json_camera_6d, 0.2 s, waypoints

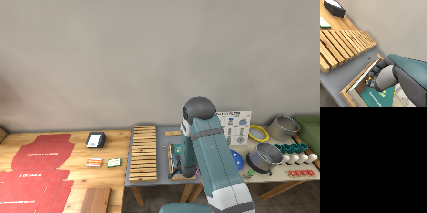R 93 371 890, 0 72 70, -21 -68 70, 7, tips 15 34 124, 21 59 125, 4 53 125. Base. Camera 1028, 0 -72 -70
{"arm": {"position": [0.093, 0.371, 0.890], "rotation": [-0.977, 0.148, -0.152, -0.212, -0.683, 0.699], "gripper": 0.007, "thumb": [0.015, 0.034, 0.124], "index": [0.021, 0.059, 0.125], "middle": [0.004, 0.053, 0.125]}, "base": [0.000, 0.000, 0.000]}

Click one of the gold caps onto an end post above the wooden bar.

{"arm": {"position": [0.093, 0.380, 0.900], "rotation": [-0.978, 0.148, -0.149, -0.210, -0.683, 0.699], "gripper": 0.000, "thumb": [0.015, 0.042, 0.122], "index": [0.021, 0.051, 0.122], "middle": [0.004, 0.052, 0.124]}, "base": [0.000, 0.000, 0.000]}
